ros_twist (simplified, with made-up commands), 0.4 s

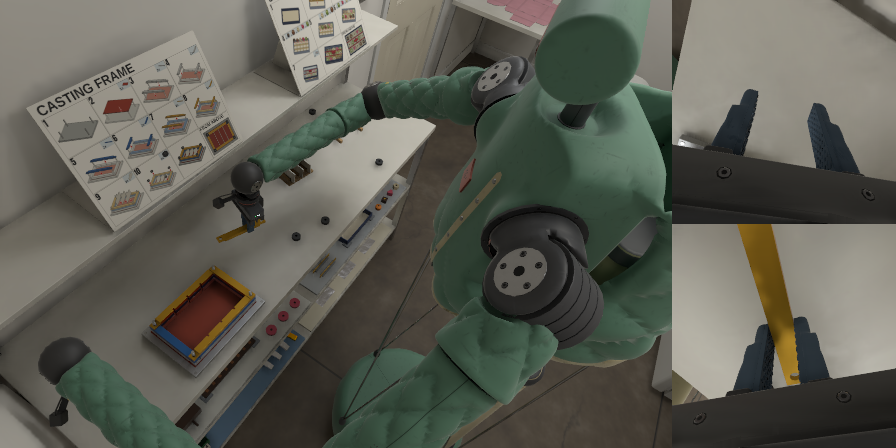R 663 -207 913, 2 1 -100, 71 -70 1, 19. L 845 361 936, -1 0 -100, 98 -19 -1, 46. Base. Camera 389 625 2027, 1 -63 -78, -98 -15 12

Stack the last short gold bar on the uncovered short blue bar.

right_twist: {linear: {x: 0.077, y: 0.269, z: 0.033}, angular: {x: -0.01, y: -0.01, z: 1.40}}
right_gripper: {position: 0.000}
left_twist: {linear: {x: 0.000, y: 0.002, z: -0.001}, angular: {x: 0.00, y: 0.00, z: 0.00}}
left_gripper: {position: 0.046}
cmd_vel: {linear: {x: 0.000, y: 0.000}, angular: {z: 0.000}}
